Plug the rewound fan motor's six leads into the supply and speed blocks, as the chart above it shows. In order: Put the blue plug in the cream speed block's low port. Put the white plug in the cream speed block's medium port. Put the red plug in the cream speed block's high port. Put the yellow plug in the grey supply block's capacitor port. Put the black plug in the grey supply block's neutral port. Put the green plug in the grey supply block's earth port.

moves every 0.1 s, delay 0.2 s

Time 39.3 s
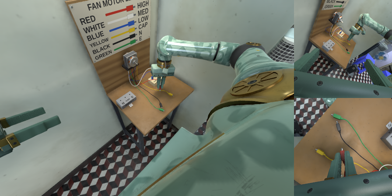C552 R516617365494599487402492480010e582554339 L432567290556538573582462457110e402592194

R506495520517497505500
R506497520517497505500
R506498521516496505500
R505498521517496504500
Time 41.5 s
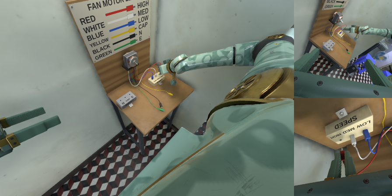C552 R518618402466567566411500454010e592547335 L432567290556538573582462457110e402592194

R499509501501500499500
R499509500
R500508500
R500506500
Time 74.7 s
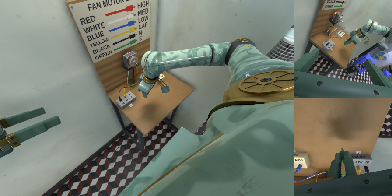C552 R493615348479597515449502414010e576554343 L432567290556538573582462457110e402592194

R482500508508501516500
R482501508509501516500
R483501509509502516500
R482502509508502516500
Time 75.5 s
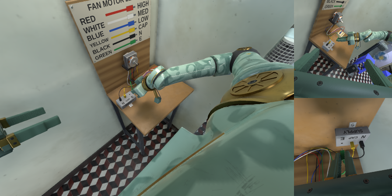C552 R477617357441571538446501416010e579562339 L432567290556538573582462457110e402592194

R493502503
R498501501500500500500
hold
hold
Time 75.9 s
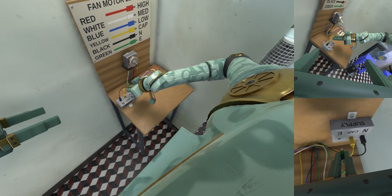C552 R472618359438567540446500416010e576565339 L432567290556538573582462457110e402592194

R501502500
R501504500
R501508500501500499500
R501510500
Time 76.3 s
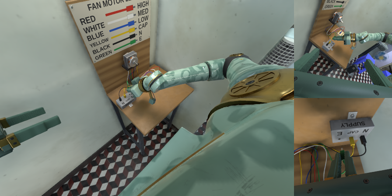C552 R472618359437567540446500416010e576565339 L432567290556538573582462457110e402592194

R501510501
R500509501
R500506500
R501504499
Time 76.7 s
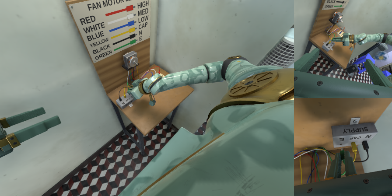C552 R473623360438567541446501416010e576567338 L432567290556538573582462457110e402592194

R501504499500500499500
R500505499
R500506499
R501509499499500498500
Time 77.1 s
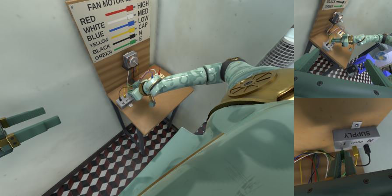C552 R473625360438567541446502416010e575568338 L432567290556538573582462457110e402592194

R502512499498500497500
R503513498497500497500
R503513498497500497500
R503516498497500496500
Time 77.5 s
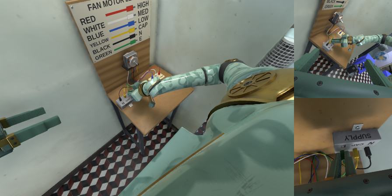C552 R472627360439567541446502416010e575569338 L432567291556538573582462457110e402592194

R503518497497500495500
R503519497
R503515498497500496500
R502511498497500497500
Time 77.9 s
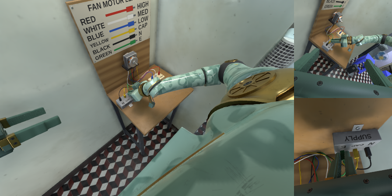C552 R472627361438567542446502416010e574570338 L432568291556538573582462457110e402592195

R502506499498500498500
R501502499499500499500
R501500499
R501498499500500500500
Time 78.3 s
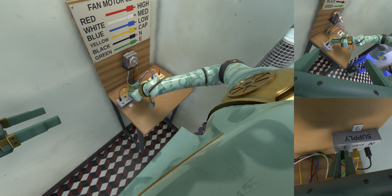C552 R473626360438567541446502416010e575569337 L432567290556538573582462457110e402592194

hold
hold
R501501499
R501504499
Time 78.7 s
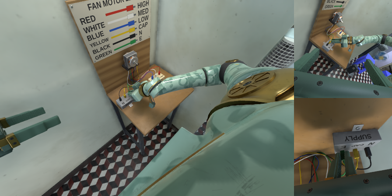C552 R473626360438567541446502416010e575569337 L432567290556538573582462457110e402592194

R501503499
R501501500499500499510
R501501499499500499509
hold
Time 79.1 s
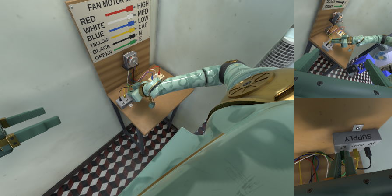C552 R473627360438567541446502416020e575570337 L432567290556538573582462457110e402592194

hold
R501499500
R505496497
R510493493
R519489488500502500500
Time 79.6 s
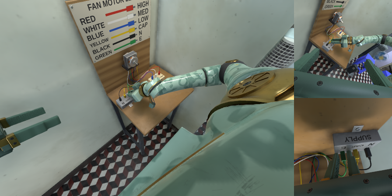C552 R473627359438567541446502416019e576569337 L432567290556538573582462457110e402592194

R526486483499505500500
R528484482499507500500
R526483483499509499526
R518486488499508499500
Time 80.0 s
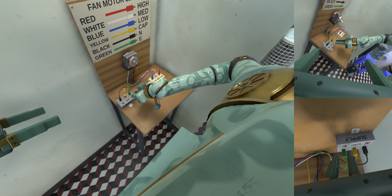C552 R482621353440567544442501419019e584562335 L432567290556538573582462457110e402592194

R511490493
R505495497500502500500
hold
hold
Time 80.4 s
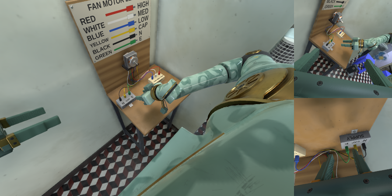C552 R489616349445568548435501424045e587558335 L432567290556538573582462457110e402592194

hold
hold
hold
hold
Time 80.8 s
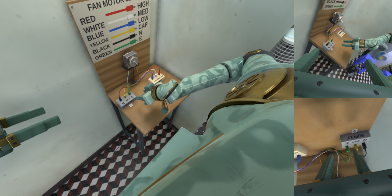C552 R489616349445568549434501425045e587559335 L432567290556538573582462457110e402592194

hold
hold
hold
hold
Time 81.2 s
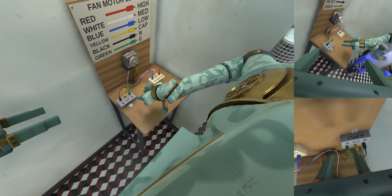C552 R489616349445568549434501425045e587559335 L432567290556538573582462457110e402592194

hold
hold
hold
hold
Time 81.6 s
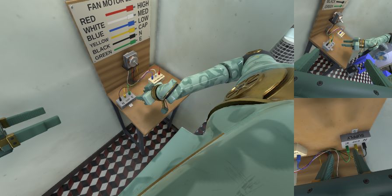C552 R489616349445568549434501425045e587559335 L432567290556538573582462457110e402592194

done
